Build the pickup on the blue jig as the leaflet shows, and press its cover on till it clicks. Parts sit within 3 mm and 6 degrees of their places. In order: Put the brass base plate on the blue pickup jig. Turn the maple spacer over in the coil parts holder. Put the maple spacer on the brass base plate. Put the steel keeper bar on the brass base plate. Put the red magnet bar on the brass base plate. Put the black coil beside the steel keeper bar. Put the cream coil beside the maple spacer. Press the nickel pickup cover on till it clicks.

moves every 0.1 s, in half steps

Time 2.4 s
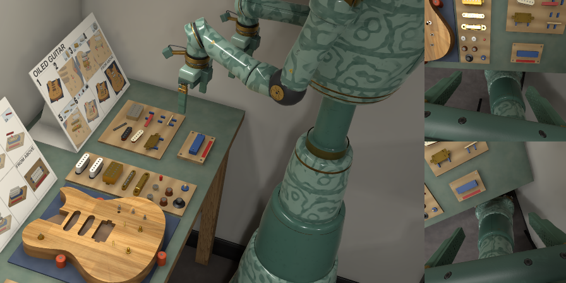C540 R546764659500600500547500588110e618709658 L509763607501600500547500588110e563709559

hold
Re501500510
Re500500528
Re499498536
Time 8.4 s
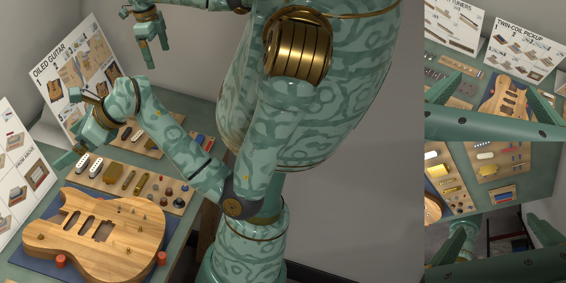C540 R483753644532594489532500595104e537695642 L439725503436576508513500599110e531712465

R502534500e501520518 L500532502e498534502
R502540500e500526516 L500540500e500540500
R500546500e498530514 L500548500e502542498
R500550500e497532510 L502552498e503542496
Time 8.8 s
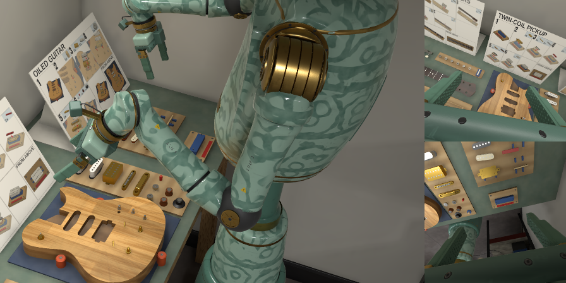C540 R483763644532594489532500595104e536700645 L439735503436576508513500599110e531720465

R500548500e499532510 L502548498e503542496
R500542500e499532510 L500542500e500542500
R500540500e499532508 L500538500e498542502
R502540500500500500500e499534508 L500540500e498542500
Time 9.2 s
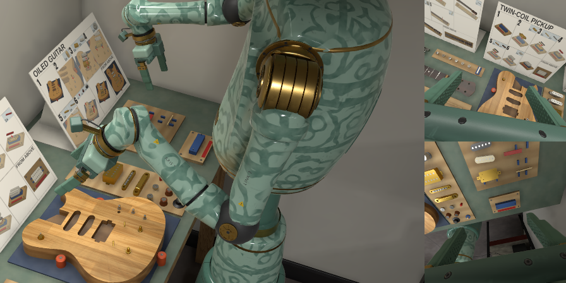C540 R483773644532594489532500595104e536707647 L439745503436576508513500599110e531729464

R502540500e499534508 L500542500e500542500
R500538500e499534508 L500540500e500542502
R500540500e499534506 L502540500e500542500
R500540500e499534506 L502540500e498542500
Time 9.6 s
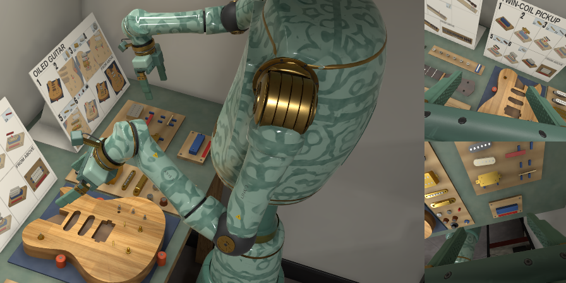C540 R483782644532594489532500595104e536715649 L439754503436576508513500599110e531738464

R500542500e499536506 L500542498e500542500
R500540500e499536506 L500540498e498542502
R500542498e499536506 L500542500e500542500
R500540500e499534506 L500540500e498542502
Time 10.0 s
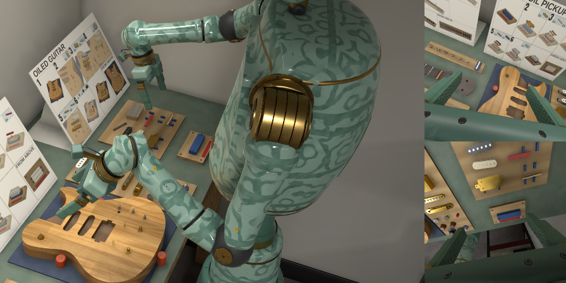C540 R483791644532594489532500595104e536723650 L439763503436576508513500599110e531747464

R502540500e499534508 L502540500e498542502
R502542500e499536506 L502540500e498542500
R500540500e499536506 L500540500e498542502
R500540500e497536506 L500542498e498542502
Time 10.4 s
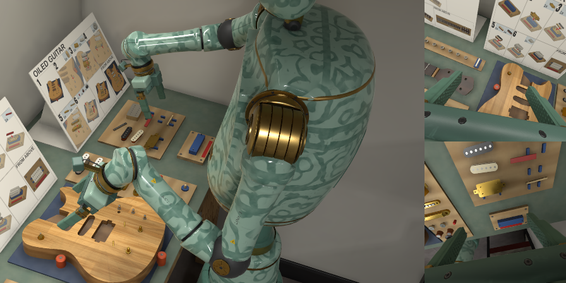C540 R483800644532594489532500595104e535730651 L439772503436576508513500599110e531757464

R500542500e497536506 L500542498e500542500
R500542500e497536506 L500542500e500542500
R502540500e499534508 L500540500e498542502
R502542500e499536508 L502542500e498542500
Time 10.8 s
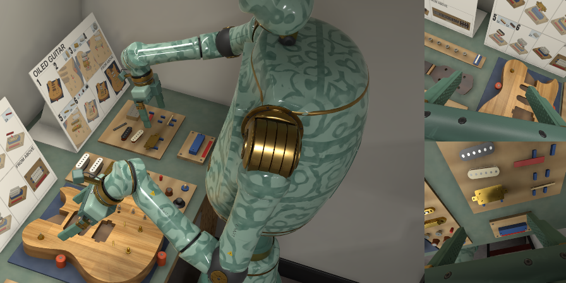C540 R483810644532594489532500595104e535738653 L439781503436576508513500599110e531766464

R500540500e497536508 L502540500e498542502
R500540500e497536508 L500542500e498542502
R500542500e497534508 L500542500e498542500
R500540498e497534508 L500540498e498542500
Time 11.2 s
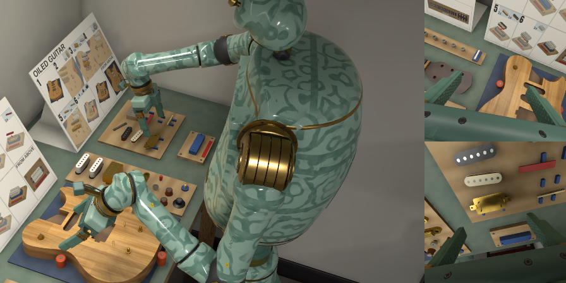C540 R483819644532594489532500595104e534746654 L439790503436576508513500599110e531775464

R500538498e497532508 L500540498e498542502
R502536500e497530510 L500538500e497542504
R502532500e498528512 L502530500e495542505
R500522500e498522512 L502522500e495536505
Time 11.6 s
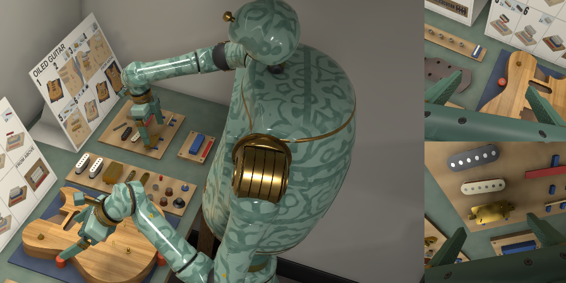C540 R483826644532594489532500595104e534752657 L439798503436576508513500599110e531784465

R500514500e497510510 L500514500e495522503
R500506500e495500505
hold
hold
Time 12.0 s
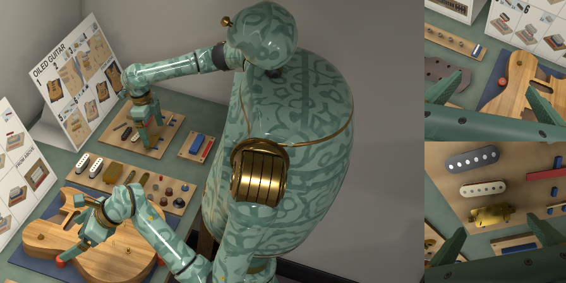C540 R483827644532594489532500595104e534753658 L439799503436576508513500599110e530787465

hold
R495510495502498502497
R491520493
R495524493
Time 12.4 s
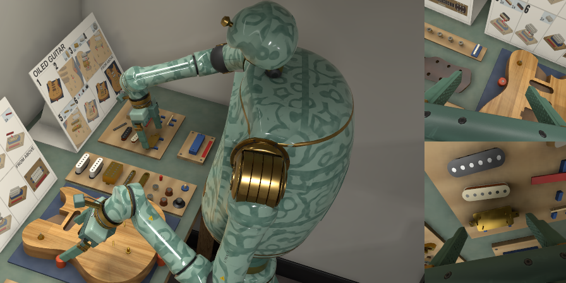C540 R482830643531594490531500595101e533755657 L439799503436576508513500599110e530787465

R498520498
R502512500
hold
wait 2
R500502500
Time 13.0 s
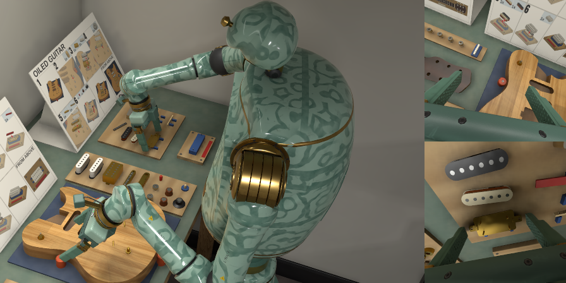C540 R482832643531595490531500595101e532756656 L439799503436576508513500599110e530787465

R500506500
R500506498
hold
R500500500
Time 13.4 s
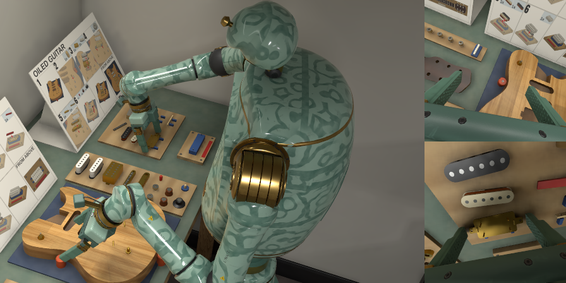C540 R482833643531594490531500595101e532757655 L439799503436576508513500599110e530787465

R500500500500500502460
R500500500500500502460
R500500500500500500460
R500500500500500500490
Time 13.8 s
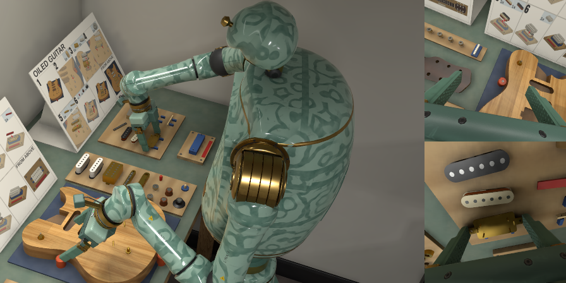C540 R482833643531595490531500595090e532757655 L439799503436576508513500599110e530787465

R500500500500500500490
R502500500500500500490
hold
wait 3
R502482500
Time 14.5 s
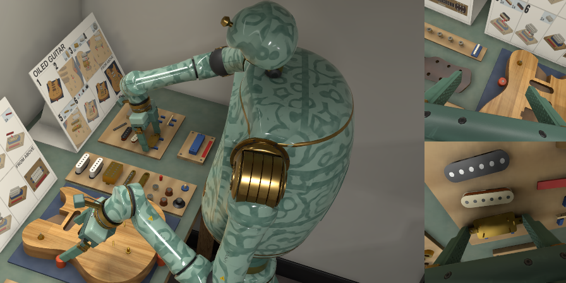C540 R482833643531595490531500595090e532757655 L439799503436576508513500599110e530787465

R506466499502500502500
R531458498503500508500
R561460499504500515500
R587474498505500521500
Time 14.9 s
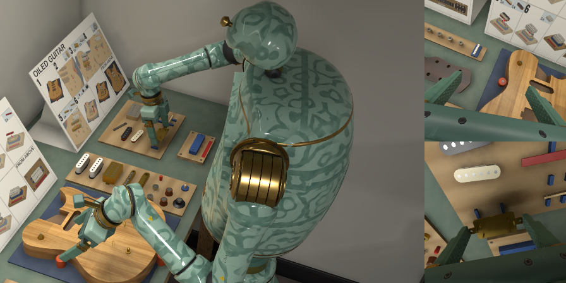C540 R490825643522597493531499595090e542750663 L439799503436576508513500599110e530787465

R602490496506500525500
R602498496506500525500
R593500497507500521500
R577502497506500517500
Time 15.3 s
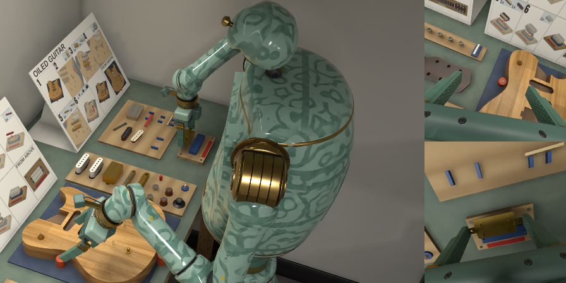C540 R511825643505600499531499595090e558730672 L439799503436576508513500599110e530787465

R561504497502500512500
R541508496501500506500
R523512497
R510508499500498502500
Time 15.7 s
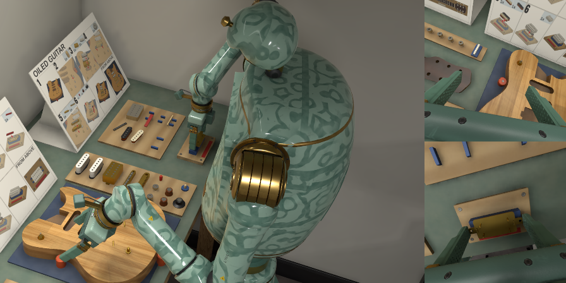C540 R518827642500600500531500595090e560721673 L439799503436576508513500599110e530787465

R504502501
R502500498500500500500
R500500500
hold
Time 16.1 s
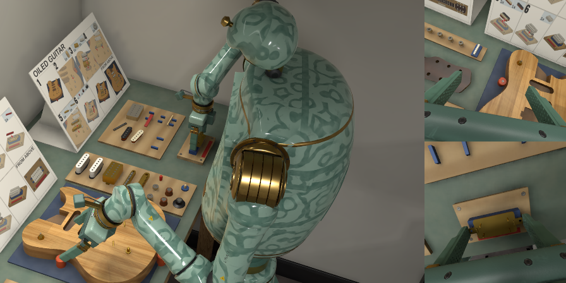C540 R519827642500600500531500595090e560721673 L439799503436576508513500599110e530787465

hold
R500502498502500500500
R498504498
R498504498
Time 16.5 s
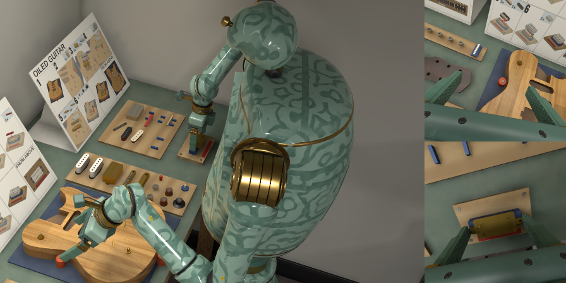C540 R518828642500600501531499595090e560722673 L439799503436576508513500599110e530787465

R500504500
R500504500
R500504500
hold
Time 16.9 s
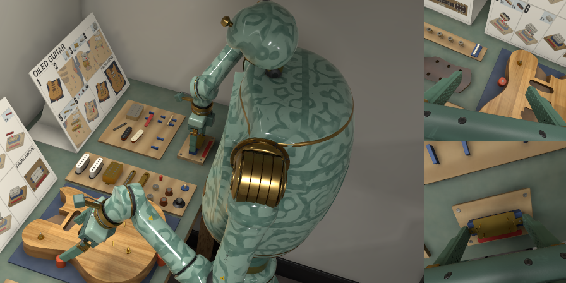C540 R518829642500600501531499595090e560724673 L439799503436576508513500599110e530787465

hold
hold
R502502500
R500504500
R500504500
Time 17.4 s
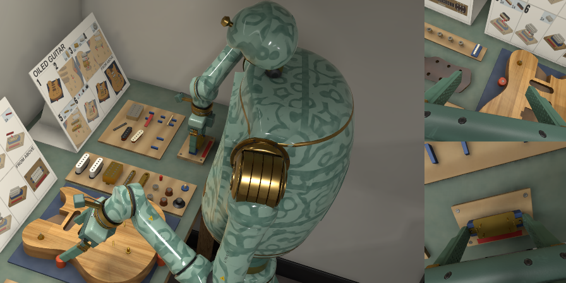C540 R518829642500600501531499595090e561724673 L439799503436576508513500599110e530787465

R500502500502500500510
R500502500502500500507
hold
hold
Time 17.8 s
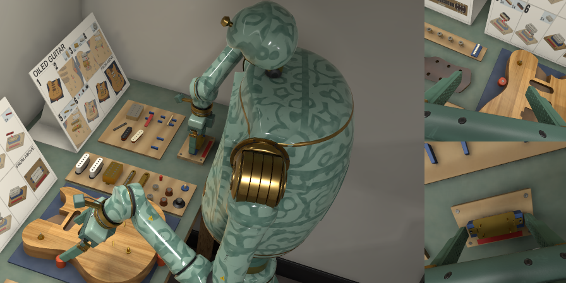C540 R518829642500600501531499595097e561725673 L439799503436576508513500599110e530787465

hold
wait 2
R500480502
R494462511
R472468538
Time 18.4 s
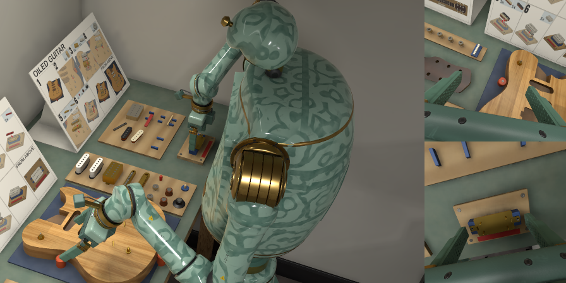C540 R518827642500600501531499595097e560720673 L439799503436576508513500599110e530787465

R448486569498500500471
R433502589
R430510597500498500500
R435512590500498500500
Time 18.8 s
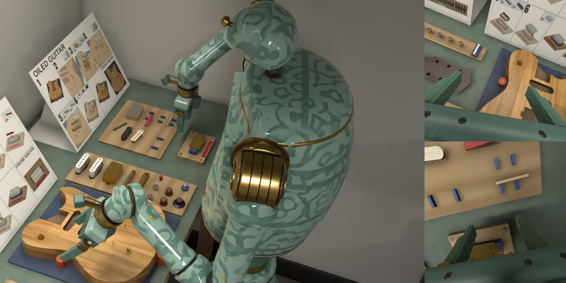C540 R505825661500600500530500595068e559723673 L439799503436576508513500599110e530787465

R445514575
R460520555
R475522537
R490516517
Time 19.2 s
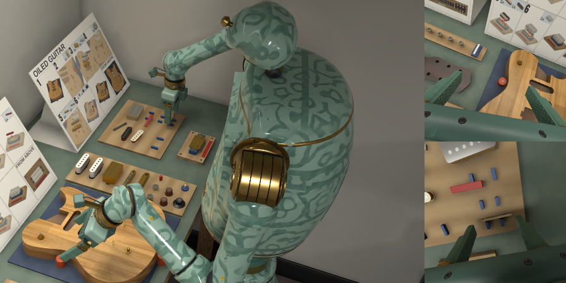C540 R495829673500600499530501595068e556735670 L439799503436576508513500599110e530787465

R497506504
hold
hold
hold
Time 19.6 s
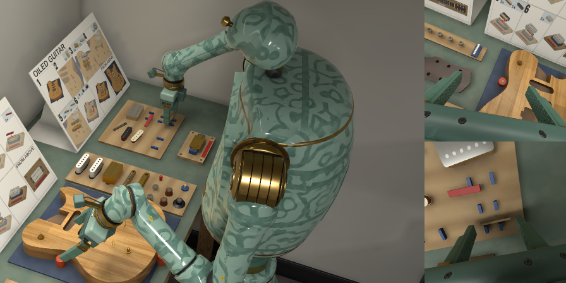C540 R495830674500600500530500595068e556736670 L439799503436576508513500599110e530787465

R502500500503498508500
R502500500506498517500
R500500502508500527500
R498500502511500536500
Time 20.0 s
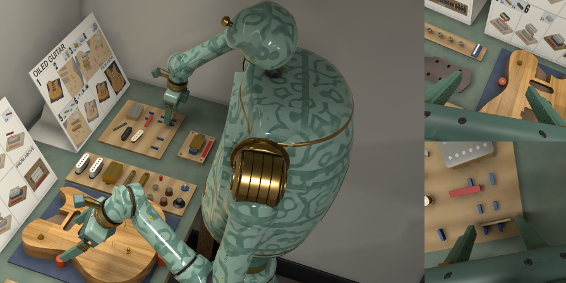C540 R495830674491600503529500596068e558731671 L439799503436576508513500599110e530787465

R498500500511500536500
R500500498510500532500
R501504496505498523500
R501508496502498512500
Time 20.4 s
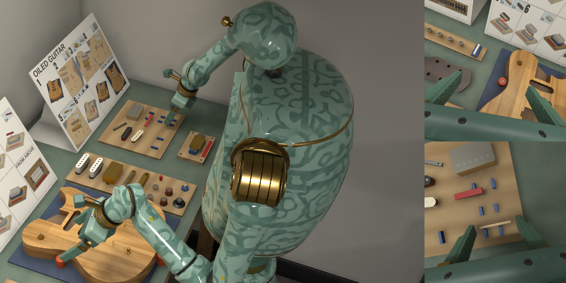C540 R495831674466594510529500596068e561725673 L439799503436576508513500599110e530787465

R500508500
hold
hold
hold
R500504500
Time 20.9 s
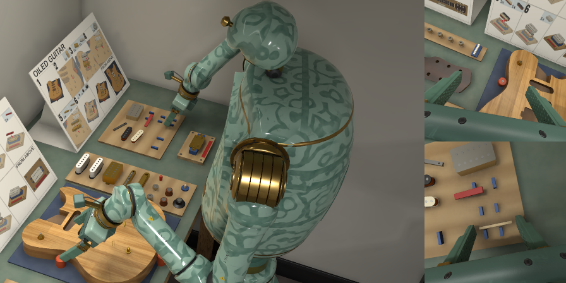C540 R495832674464593511529500596068e561726672 L439799503436576508513500599110e530787465

R500512498
R500512498
R500506500
hold
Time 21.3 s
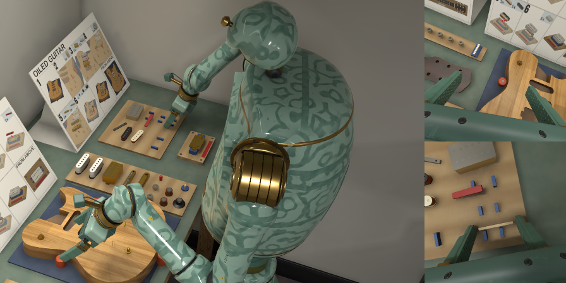C540 R495834674464593511529500596068e562729672 L439799503436576508513500599110e530787465

hold
R500500500500500502460
R500500500500500502460
R502500500500500500460
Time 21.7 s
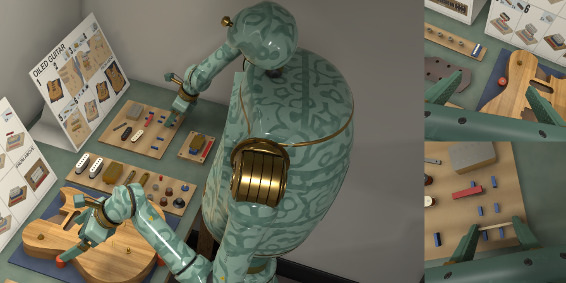C540 R494834674464593511529500596057e562729672 L439799503436576508513500599110e530787465

R502500500500500500490
R500500500500500500490
R500500498500500500490
hold
hold
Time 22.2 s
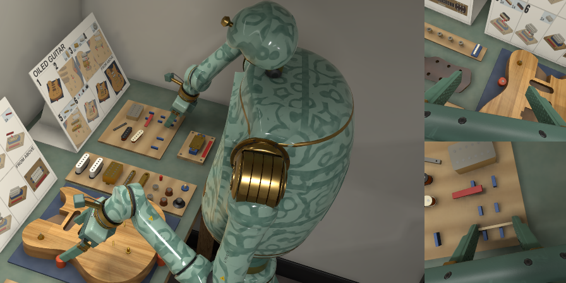C540 R495834674464593511529500596057e562729672 L439799503436576508513500599110e530787465

hold
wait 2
R498498502
R495496503500500498500
R495496503498500486500
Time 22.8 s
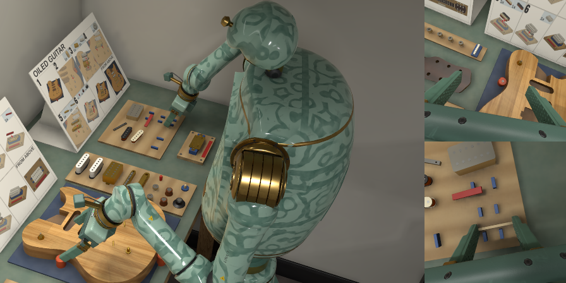C540 R494834674464593511529500596057e562729672 L439799503436576508513500599110e530787465

R498496502494500475500
R498498498488500468500
R500500498489500466500
R500498498489500466500
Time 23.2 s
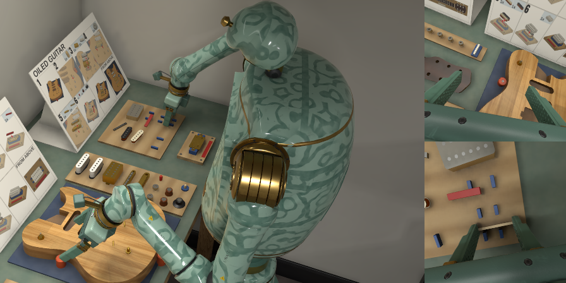C540 R494833674488599504529500596057e558733671 L439799503436576508513500599110e530787465

R500498498491500466500
R498500498490500468500
R500500500490502468500
R500500500491500466500
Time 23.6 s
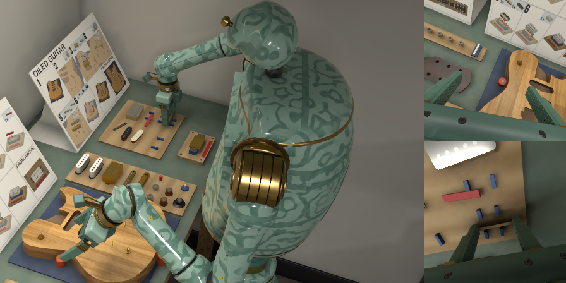C540 R494833674512599496529500596057e551742668 L439799503436576508513500599110e530787465

R500500500491500466500
R500500500491500466500
R500502500492500469500
R500502500497500481500
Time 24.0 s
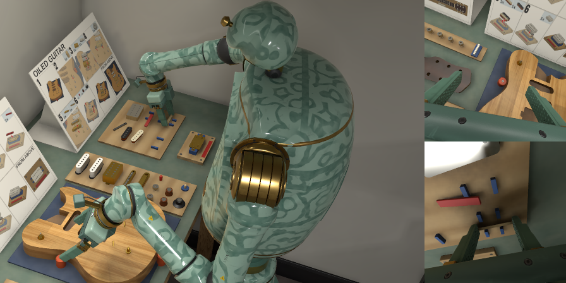C540 R493834674534593489529501596057e538750662 L439799503436576508513500599110e530787465

R500500500499500494511
hold
R502500500502500502500
R502500502506500513500
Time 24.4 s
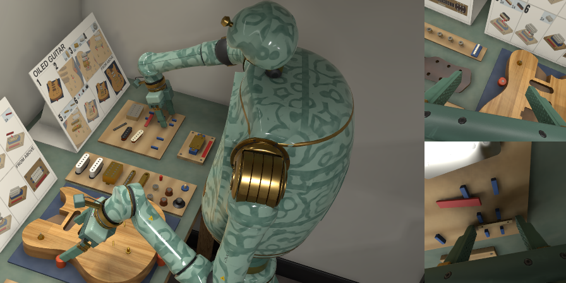C540 R493834674534594489529500596068e536750661 L439799503436576508513500599110e530787465

R502498502508500525500
R500496500510500532500
R500496500509500534500
R498498500509500534500
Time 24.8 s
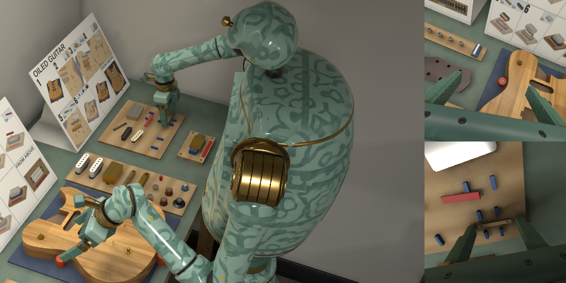C540 R493833674512599497529500596068e548744666 L439799503436576508513500599110e530787465

R498498500510500532500
R498498500505500519500
hold
R500500500500500502500
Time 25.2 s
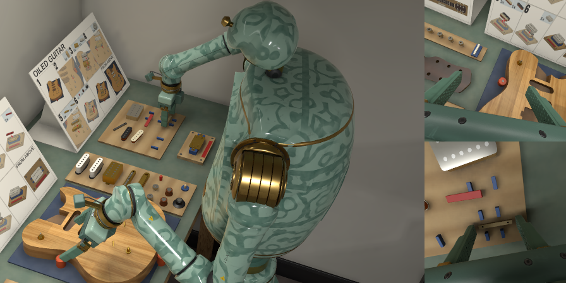C540 R493833674500600500529500596068e554739669 L439799503436576508513500599110e530787465

hold
hold
R500500500500504500500
R500502500500508500500
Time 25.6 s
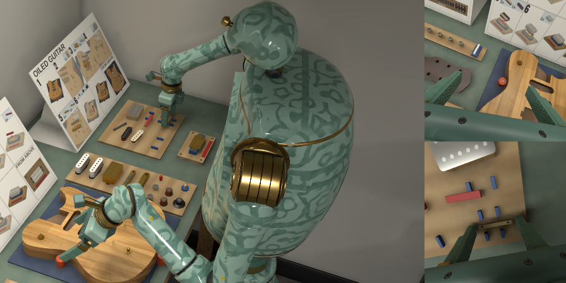C540 R493833674500600500531500595068e554739669 L439799503436576508513500599110e530787465

R500504498
R500504498
R500504500
hold
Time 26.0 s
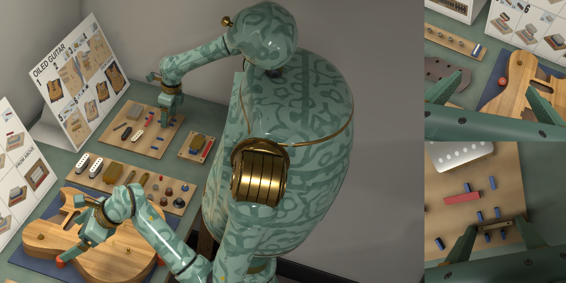C540 R493834674500600500532500595068e554740669 L439799503436576508513500599110e530787465

hold
R500500498500500500460
R500500498500500500460
R500500500500500500460
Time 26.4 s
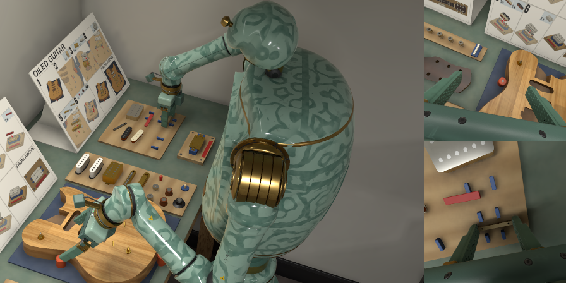C540 R493834674500600500532500595057e554740668 L439799503436576508513500599110e530787465

R500500500500500500490
R500500500500500500490
R500500500500500500490
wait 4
R502480498
R505460495
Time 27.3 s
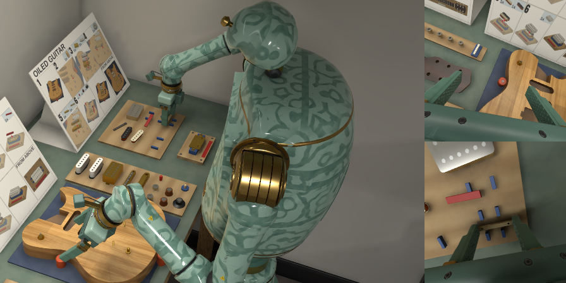C540 R493833674500600500532500595057e554739669 L439799503436576508513500599110e530787465

R519446479
R539444453
R561462428
R575484412498498500500
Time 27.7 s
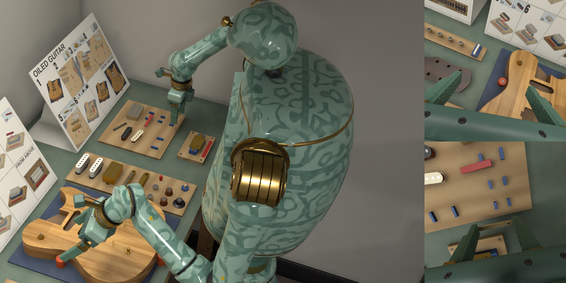C540 R503822662499600501532499595057e558723673 L439799503436576508513500599110e530787465

R578496408
R571500413498498500500
R561504426
R549506442
